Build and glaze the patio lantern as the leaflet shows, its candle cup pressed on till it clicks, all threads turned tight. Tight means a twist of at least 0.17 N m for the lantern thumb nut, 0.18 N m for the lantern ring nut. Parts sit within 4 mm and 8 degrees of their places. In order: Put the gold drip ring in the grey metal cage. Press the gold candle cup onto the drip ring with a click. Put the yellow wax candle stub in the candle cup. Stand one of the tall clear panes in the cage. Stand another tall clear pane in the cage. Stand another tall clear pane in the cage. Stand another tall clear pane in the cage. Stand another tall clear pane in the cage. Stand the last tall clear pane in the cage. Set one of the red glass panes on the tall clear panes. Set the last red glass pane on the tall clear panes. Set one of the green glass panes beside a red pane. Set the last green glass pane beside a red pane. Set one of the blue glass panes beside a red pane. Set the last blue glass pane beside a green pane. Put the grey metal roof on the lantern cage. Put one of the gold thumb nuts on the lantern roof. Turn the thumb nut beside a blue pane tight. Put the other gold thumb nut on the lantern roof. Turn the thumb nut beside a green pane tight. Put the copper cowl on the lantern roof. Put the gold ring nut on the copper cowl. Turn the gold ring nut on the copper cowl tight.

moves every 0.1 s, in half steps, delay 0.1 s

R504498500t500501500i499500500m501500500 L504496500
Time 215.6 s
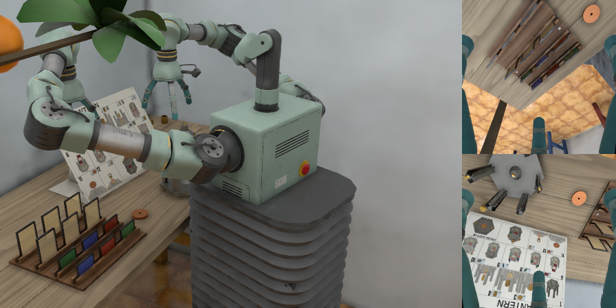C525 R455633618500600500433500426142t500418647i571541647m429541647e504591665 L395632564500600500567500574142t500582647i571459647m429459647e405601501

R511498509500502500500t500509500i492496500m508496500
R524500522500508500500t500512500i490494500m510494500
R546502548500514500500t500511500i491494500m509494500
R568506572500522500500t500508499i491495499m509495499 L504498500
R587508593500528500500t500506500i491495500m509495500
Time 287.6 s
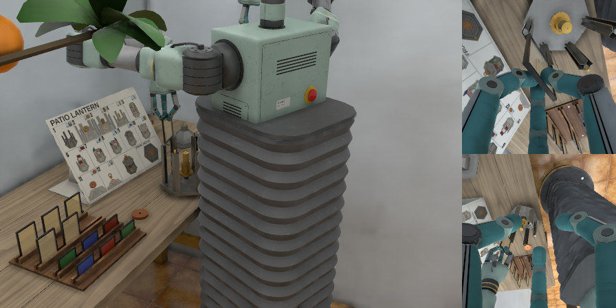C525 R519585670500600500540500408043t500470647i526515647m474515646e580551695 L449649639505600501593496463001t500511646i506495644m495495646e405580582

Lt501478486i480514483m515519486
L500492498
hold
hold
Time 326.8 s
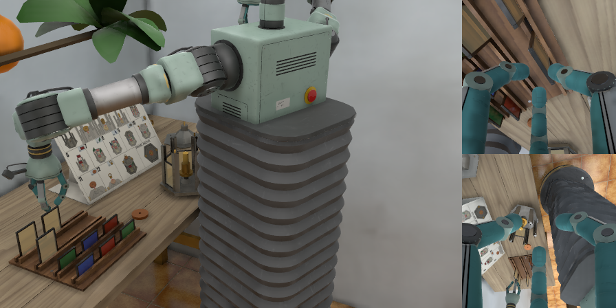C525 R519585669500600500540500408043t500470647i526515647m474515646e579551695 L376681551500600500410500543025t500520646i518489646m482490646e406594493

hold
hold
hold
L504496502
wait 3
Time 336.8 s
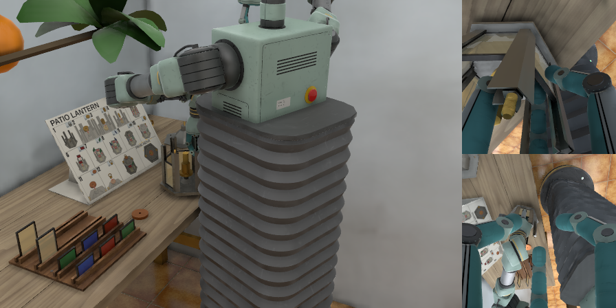C525 R519585670500600500540500408043t500470647i526515647m474515646e579551695 L476687644502600501578498562010t500517646i508493646m490493644e424615597

L500494496i505498501m496498502
L500478496i505499501
L498454496t500504500i505498501m495497501
L493428489500496502500
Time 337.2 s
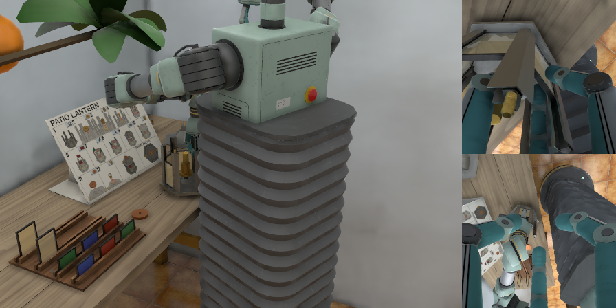C525 R519585670500600500540500408043t500470647i526515647m474515646e579551695 L476687644502600501578498562016t500517646i513491646m487492646e423614597

L484412477498488504500m496498500
L462408449498474504500
L439412417496458502500i501500500e431460434
L421416393498448500500
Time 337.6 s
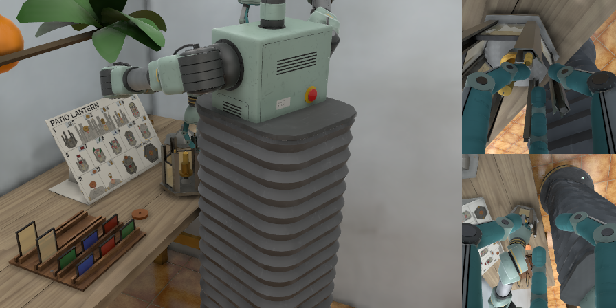C525 R519585670500600500540500408043t500470647i526515647m474515646e579551695 L474675641500600501575499566024t500521646i517490647m483490646e420606597

L410418380498442500500
L408424376500440500500
L406430374500438500500
L404444372500436500500
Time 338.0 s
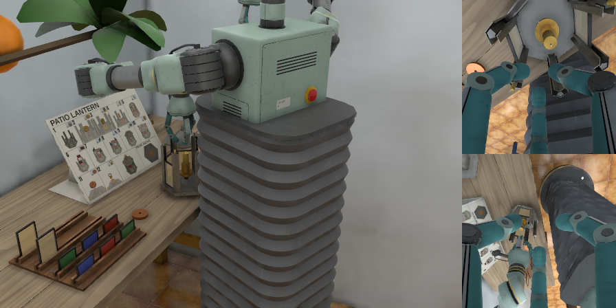C525 R519585670500600500540500408043t500470647i526515647m474515646e579551695 L461663625500600500553500585025t500521646i518490647m482489646e406601581

L403458368498436500500
L401478365498436500500
L399496363498436500500
L399514365498436500500
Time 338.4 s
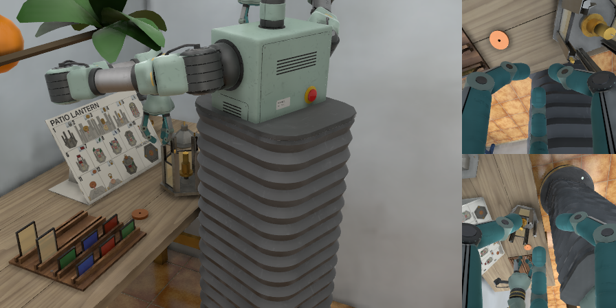C525 R519585670500600500540500408043t500470647i526515647m474515646e580551695 L446655605500600501522499598025t500521646i518490647m482489646e396597555

L399526365498438502500
L401534365498438502500
L403538368500440502500
L403538368500438500500
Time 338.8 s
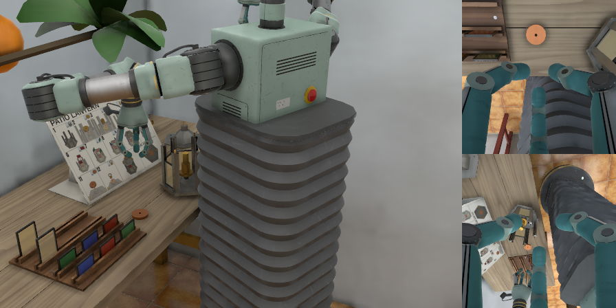C525 R519585669500600500540500408043t500470647i526515647m474515646e580551695 L430658585500600500488500599025t500521646i518490647m482489646e395597524

L403538368500440500500
L401538367500438500500
L401538367500440502500
L401538367500440502500
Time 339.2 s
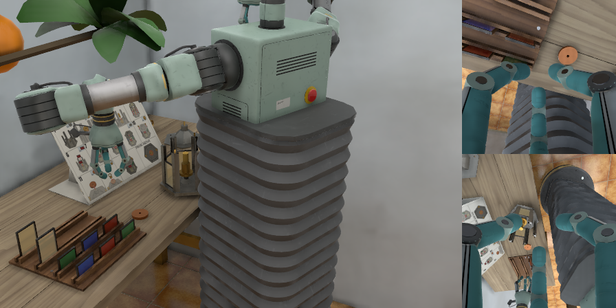C525 R519585669500600500540500408043t500470647i526515647m474515646e580551695 L415665565501600500457500590025t500521646i518490647m482489646e404592496

L400538369500440502500
L402538370500438502500
L402538370500438502500
L408536374498442502500
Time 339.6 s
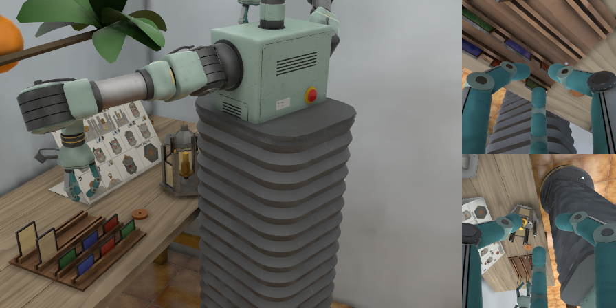C525 R519585669500600500540500408043t500470647i526515647m474515646e579551695 L399671545501600500430500572025t500521646i518490647m482489646e413584481

L417534385498448500500
L437536415500460500500
L460536445500474502500
L480526472
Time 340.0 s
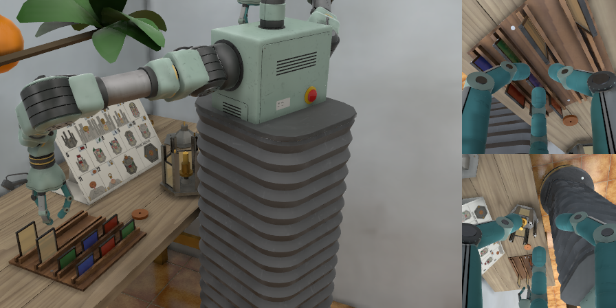C525 R519585669500600500540500408043t500470647i526515647m474515646e579551695 L385677526501600500412501548025t500521646i518490647m482489646e417581476

hold
hold
hold
L504498500500500500500
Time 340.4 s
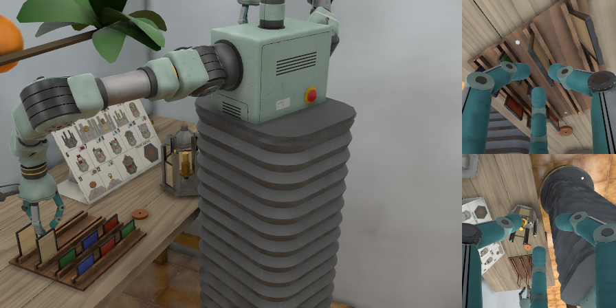C525 R519585669500600500540500408043t500470647i526515647m474515646e579551695 L382681523500600500410500543025t500521646i518490647m482489646e417581476

hold
hold
L502514500
L504530500t500497500i496502500m503502500
L504542500t500496500i495503500
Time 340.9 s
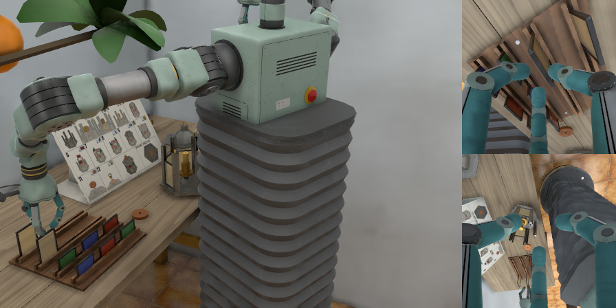C525 R519585669500600500540500408043t500470647i526515647m474515646e579551695 L382682523500600500410500543025t500521646i518490647m482489646e416581477

L504544502t500496500m504502500
L502532500t500496500i495503499m504502500
Lt500496500i495503499m504502500
Lt500496500i495503500m504503500
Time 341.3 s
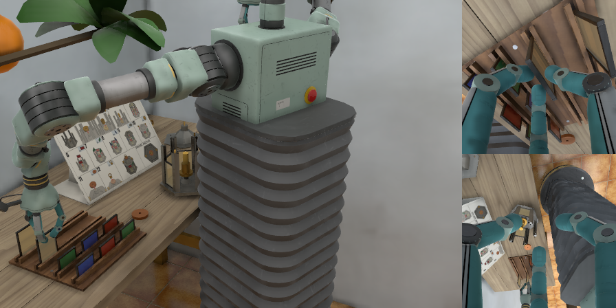C525 R519585669500600500540500408043t500470647i526515647m474515646e579551695 L382689523500600500410500543014t500516646i512493646m486492646e414584479

Lt500496500m504503500
Lt500501500i501500500m504503500
Lm504503500
Lm505503500
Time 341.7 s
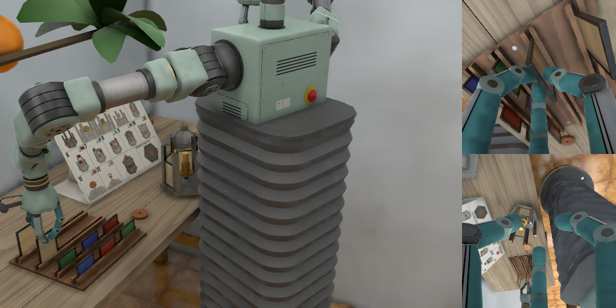C525 R519585669500600500540500408043t500470647i526515647m474515646e579551695 L382689523500600500410500543009t500514647i510494647m489494647e414585479

Lm505503500
Lt500496498i495503498m505503497
Lt500487494i485508491m513508490
Lt500480489i477513483m521513482
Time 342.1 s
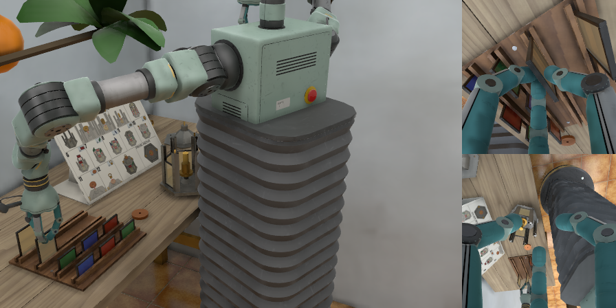C525 R519585669500600500540500408043t500470647i526515647m474515646e579551695 L382689523500600500410500543006t500515646i509495646m494496647e414585479

Lt500479488i477513482m522514481
L504496502t500481489m522514481
L506494504
hold
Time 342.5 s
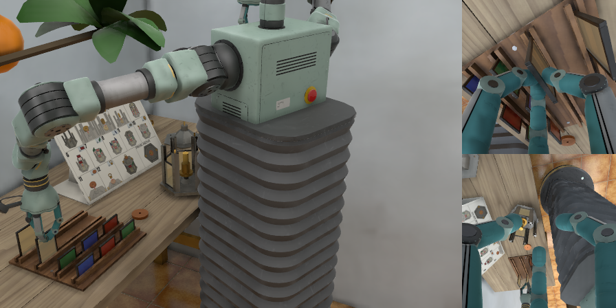C525 R519585669500600500540500408043t500470647i526515647m474515646e579551695 L382689523500600500410500543001t500512645i506496644m496496645e414585479

hold
L504496500
hold
hold
L504478498
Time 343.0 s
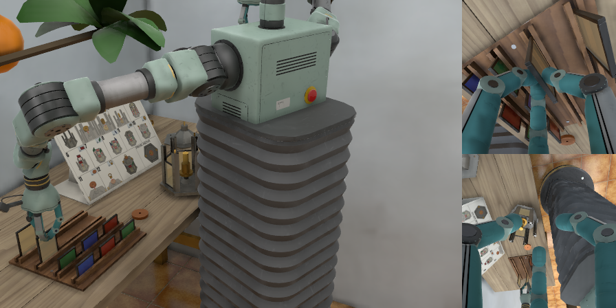C525 R519585669500600500540500408043t500470647i526515647m474515646e579551695 L382689524500600500410500543001t500512645i506496644m496496645e414585479

L506458502
L518442524500506500500
L534436549500512500500
L556434581500522500500
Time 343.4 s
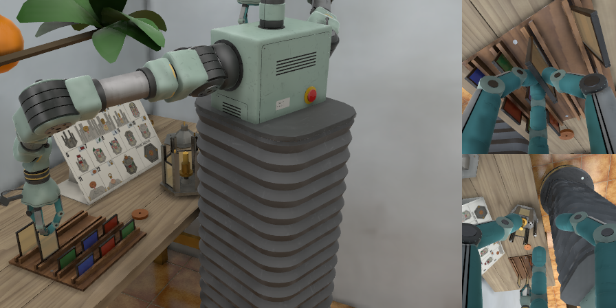C525 R519585669500600500540500408043t500470647i526515647m474515646e579551695 L384684525500600500410500544001t500512645i506496644m496496645e415583478

L572432604500528500500
L582432621500532500500
L586432625500534500500
L588432628500534500500
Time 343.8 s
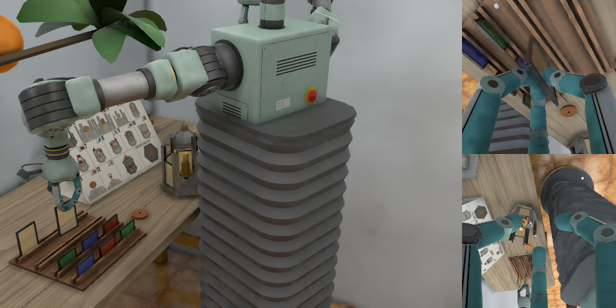C525 R519585669500600500540500408043t500470647i526515647m474515646e579551695 L392675538500600500416500555001t500512645i506496644m496496645e414583479

L588432628500534500500e447538578
L588430628500534500500
L588430628500534500500
L588430628500534500500
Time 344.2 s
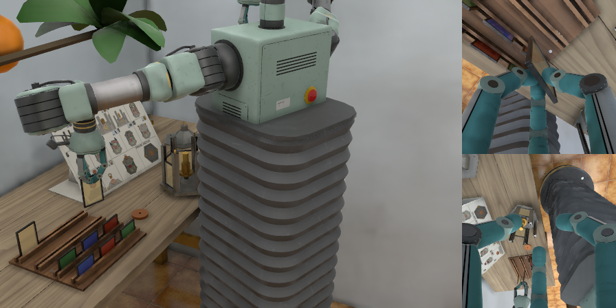C525 R519585669500600500540500408043t500470647i526515647m474515646e579551695 L407664560500600500429500571001t500512645i506496644m496496645e407589490

L588432628500534500500
L590432628500534500500
L592434626500534500500
L600440621500536500500
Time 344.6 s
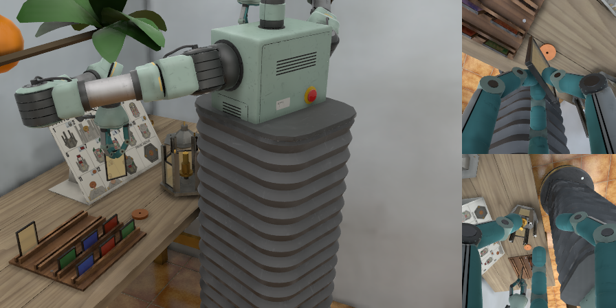C525 R519585669500600500540500408043t500470647i526515647m474515646e579551695 L420654580500600500443500582001t500512645i506496644m496496645e398594511

L609448617502536498500
L619460610502536496500
L628470603504536494500
L635480593507536493500
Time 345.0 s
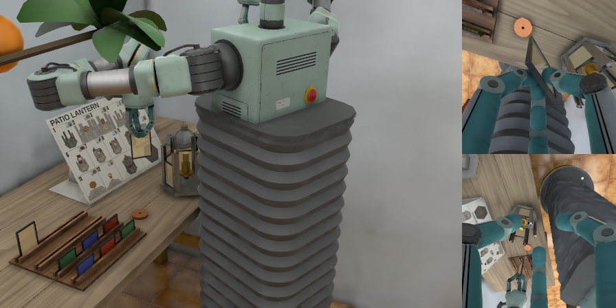C525 R519585670500600500540500408043t500470647i526515647m474515646e579551695 L437646599501600500460500592001t500512645i506496644m496496645e394594540

L639490586507534493500
L632496577507532493500
L619504566507528493500
L587518545504520494500
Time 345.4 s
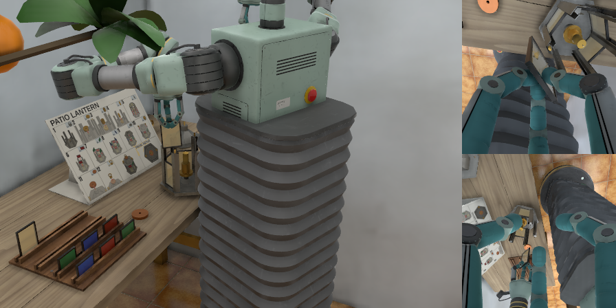C525 R519585670500600500540500408043t500470647i526515647m474515646e580551695 L458645612504600503477498597001t500512645i506496644m496496645e399596566

L552530526
L523528510
hold
hold
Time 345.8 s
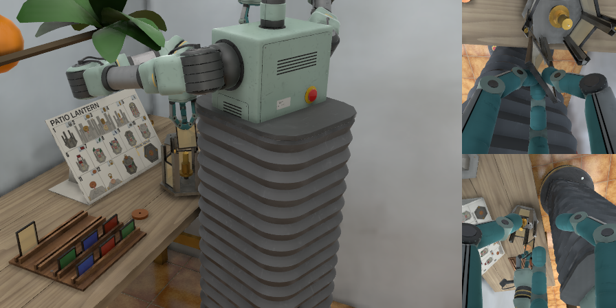C525 R519585670500600500540500408043t500470647i526515647m474515646e580551695 L467649617506600504484498599001t500512645i506496644m496496645e405600578

hold
hold
L502498498500502500500
hold
hold
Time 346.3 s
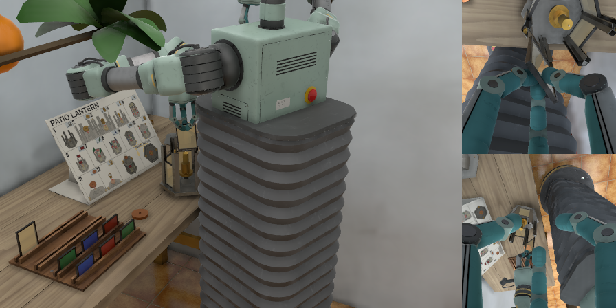C525 R519585670500600500540500408043t500470647i526515647m474515646e580551695 L467649617507600504484497599001t500512645i506496644m496496645e405601578

hold
L498502496
L498506496500498500500
L496510496
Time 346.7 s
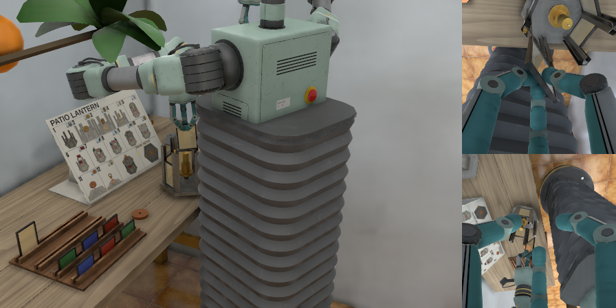C525 R519585670500600500540500408043t500470647i526515647m474515646e580551695 L467649617507600504485497599001t500512645i506496644m496496645e405601578

L496512496
L494510496
L496508496
L498506496500500504500
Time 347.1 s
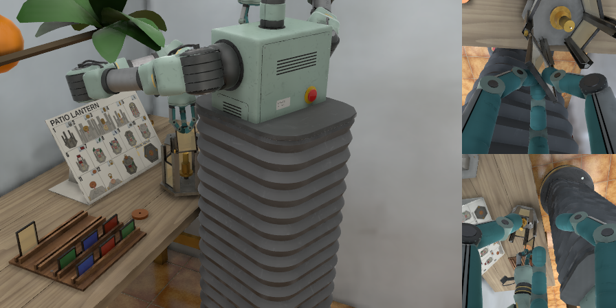C525 R519585670500600500540500408043t500470647i526515647m474515646e580551695 L466652617507600504484498599001t500512645i506496644m496496645e405602577

L504508498498500506500
L508508499497500510500
L510510501499500510500
L510508499499500510500
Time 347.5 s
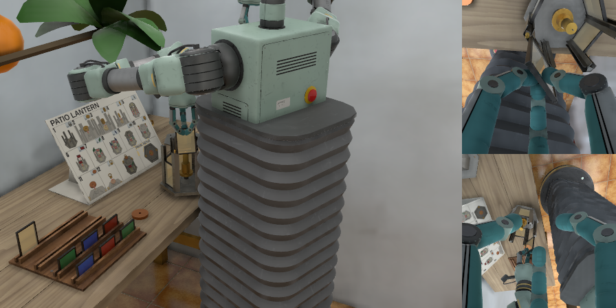C525 R519585670500600500540500408043t500470647i526515647m474515646e580551695 L466653617504600503484498599001t500512645i506496644m496496645e405602578

hold
hold
hold
hold
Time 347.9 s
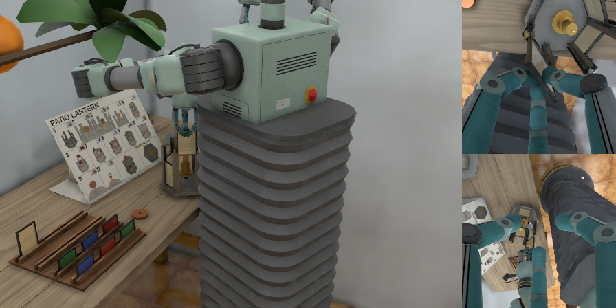C525 R519585670500600500540500408043t500470647i526515647m474515646e580551695 L467654617500600502484498599001t500512645i506496644m496496645e407602582

hold
hold
L500500496
hold
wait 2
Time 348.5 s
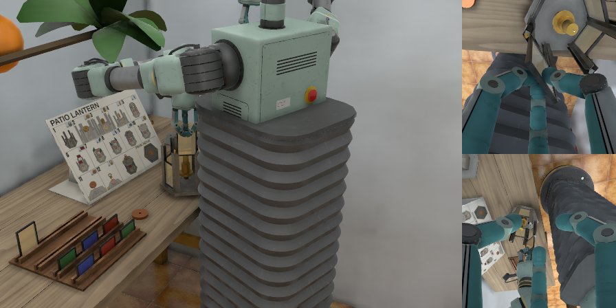C525 R519585670500600500540500408043t500470647i526515647m474515646e580551695 L467655617500600502484498599001t500512645i506496644m496496645e407602582

L498498496
hold
hold
L500518496
L502540496
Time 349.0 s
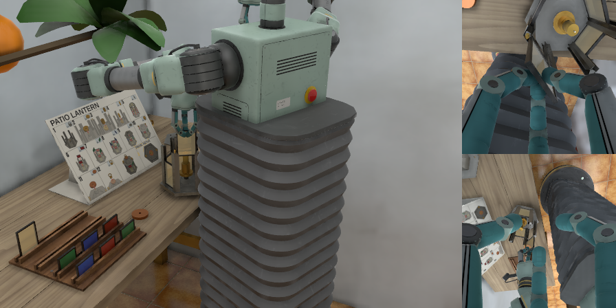C525 R519585670500600500540500408043t500470647i526515647m474515646e580551695 L467655617500600502484498599001t500512645i506496644m496496645e407602581

L500570496
L500590498
L500606498
L500610498
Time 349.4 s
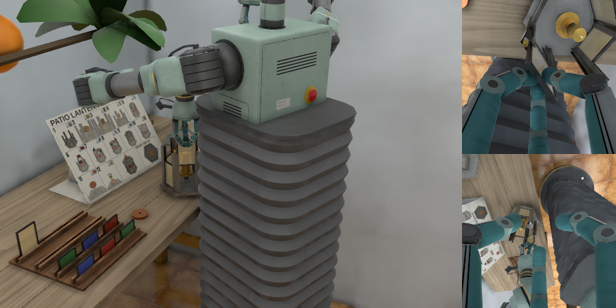C525 R519585670500600500540500408043t500470647i526515647m474515646e580551695 L467663617500600502484498599001t500512645i506496644m496496645e408608580

L500606496
L500594496
L500572496
L500550498t500486492i483510488m517511487e507522491
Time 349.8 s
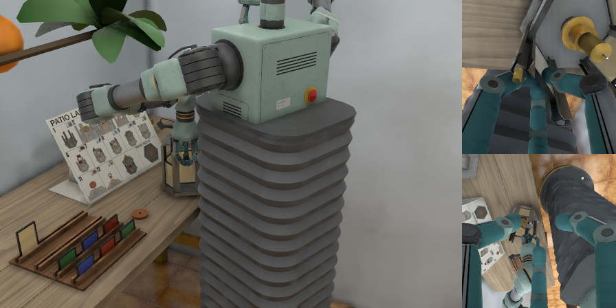C525 R519585670500600500540500408043t500470647i526515647m474515646e580551695 L467682617500600502484498599001t500512645i506496644m496496645e410618576

L500528498t500495498i494504497m506504497e502508496
Lt500501500i501500500m499500500
Lt500502500i502499500m498499500
Lt500503499i503499499m497499499
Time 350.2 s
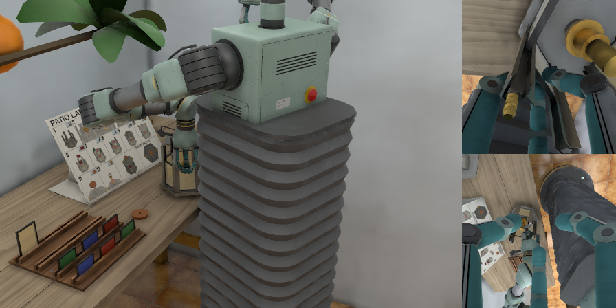C525 R519585670500600500540500408043t500470647i526515647m474515646e580551695 L467687617500600502484498599004t500514646i507495645m494495646e411621575

Lm498499499
L500500498t500502500i502499500m498499500
Lt500499500
Lt500498500
L502494496
L502476496
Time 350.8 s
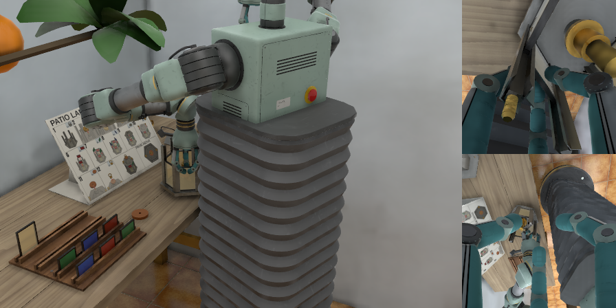C525 R519585670500600500540500408043t500470647i526515647m474515646e580551695 L467687617500600502484498599009t500515645i510494644m492494645e411621575

L500452496t500503500i504498500m494497500
L492420495498498500500t500504501i506497501m492496501
L483396491496494500500t500505501i506497502m492497501
L461376483496488500500
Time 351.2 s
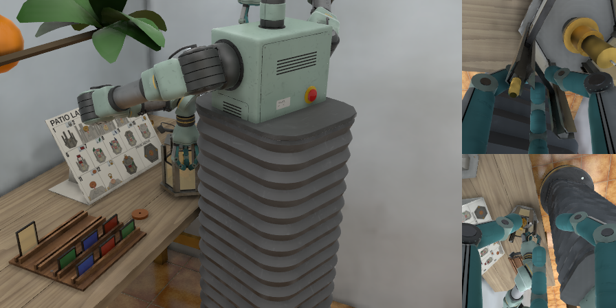C525 R519585670500600500540500408043t500470647i526515647m474515646e580551695 L467682617500600502484498599015t500517645i513492645m488492645e410618576

L442364471496482500500i503499501
L425356464498476500500m498500500
L417352459498474500500
L415350459500474500500
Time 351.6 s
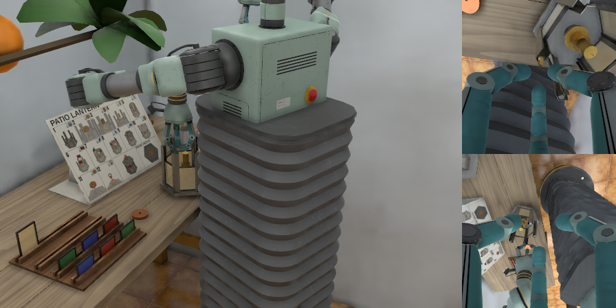C525 R519585670500600500540500408043t500470647i526515647m474515646e580551695 L461665615500600500478500598023t500520646i517490646m483490646e403604573

L415350459500474500500
L417350461500474500500
L415352459498472500500
L410360452498472500500
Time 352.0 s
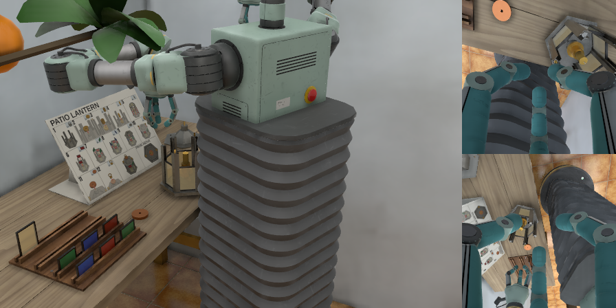C525 R519585669500600500540500408043t500470647i526515647m474515646e580551695 L446640608500600501463499593024t500520646i518490646m482490646e396588560

L403374440498470500500
L392408421500468500500
L385446404500466500500
L383492390500468500500
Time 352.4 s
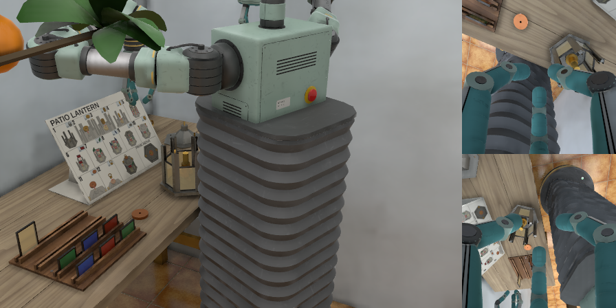C525 R519585670500600500540500408043t500470647i526515647m474515646e580551695 L431620600500600500449500586025t500520646i518490646m482490646e394575543

L387528382500470500500
L392554379500472502500
L398568379500472502500
L399574381498474502500
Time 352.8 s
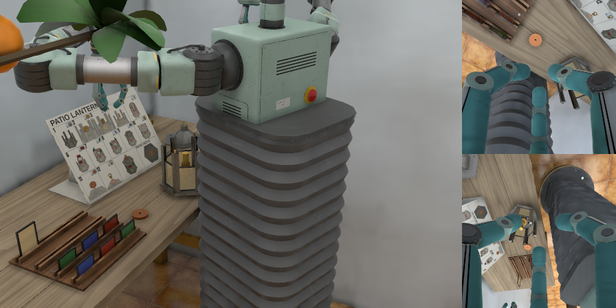C525 R519585669500600500540500408043t500470647i526515647m474515646e580551695 L413621583501600501435500576025t500520646i518490646m482490646e396576516

L399574381498474502500
L399576381498474502500
L399574381500474502500
L401576381500474502500
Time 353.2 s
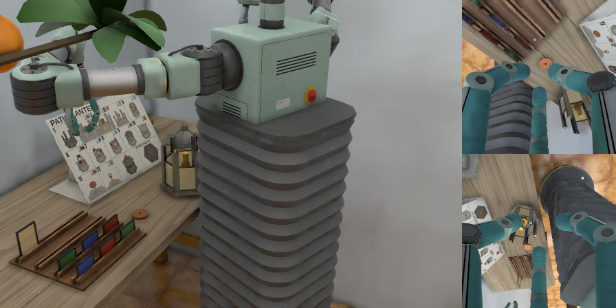C525 R519585669500600500540500408043t500470647i526515647m474515646e580551695 L397633565501600500425500566025t500520646i518490646m482490646e403581496

L401574381500474502500
L401578381500472502500
L405584386500472502500
L414602399500476502500
